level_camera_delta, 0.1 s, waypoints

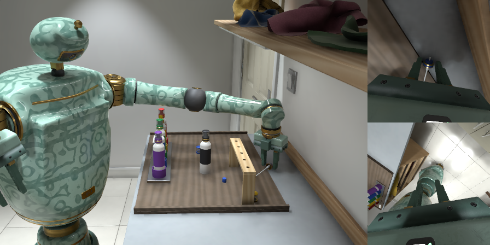R -352 356 603, 17 96 20, -63 26 -73, 32. L 315 548 1133, 6 99 9, 76 1 -65, 34. Base. Camera 570, 0 32 95, 100 0 0

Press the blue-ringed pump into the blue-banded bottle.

R500500500500499500500 L500499500500499500466 B500500500
